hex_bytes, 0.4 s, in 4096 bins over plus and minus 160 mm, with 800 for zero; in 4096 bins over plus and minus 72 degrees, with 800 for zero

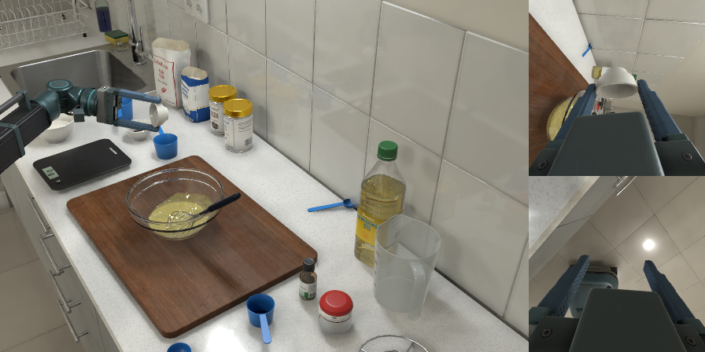R -59 847 223, -1 100 0, -24 0 -97, 80. L -267 637 1235, 97 11 -20, 14 -98 15, 59. Camera 1748, -1 55 84, 100 1 0

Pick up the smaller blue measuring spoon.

80080080080080080000084C6238508FE81092B4F6
